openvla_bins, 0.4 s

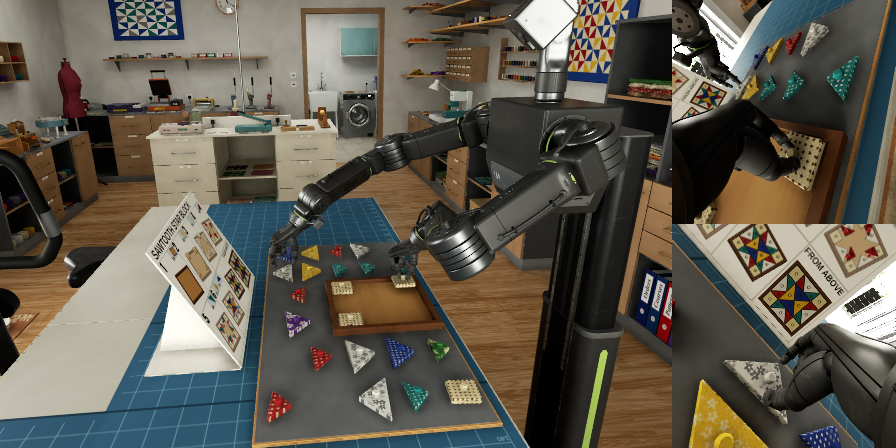R -147 109 1347, 1 94 34, -96 10 -25, 24, tips 13 14 105, 13 65 106, 6 37 62, -8 34 56, -18 33 50. L 176 134 1255, 0 95 33, 85 17 -50, 4, tips 12 -25 105, 14 -47 106, 6 -37 54, -9 -35 48, -18 -34 44. Base. Camera 597, -2 -94 -33

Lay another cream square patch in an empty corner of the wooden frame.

128 128 128 128 128 128 76 128 128 128 128 128 128 128 128 128 128 128 128 128 128 128 130 133 131 128 128 128 1 128 128 128 128 128 128 128 128 128 128 128 128 128 128 128 128 128 128
